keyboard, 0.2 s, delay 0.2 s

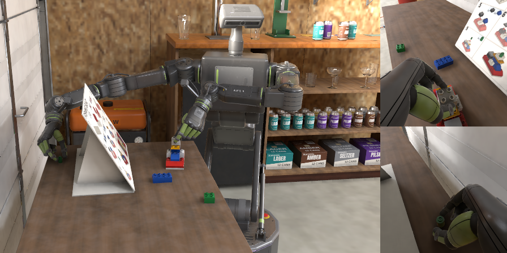R -460 621 1545, 50 80 -34, -57 1 -82, 12, tips 15 27 124, 15 65 126, 6 43 75, -10 40 66, -21 39 60. L -36 546 1560, -57 82 -2, -1 2 100, 16, tips 16 -25 124, 15 -66 125, 7 -45 63, -10 -43 56, -22 -41 51. Base. Camera 1382, 1 31 95, 100 -2 0

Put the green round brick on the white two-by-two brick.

R> x10 thumb 0 2 0 index 1 -4 0 L> f1 x16
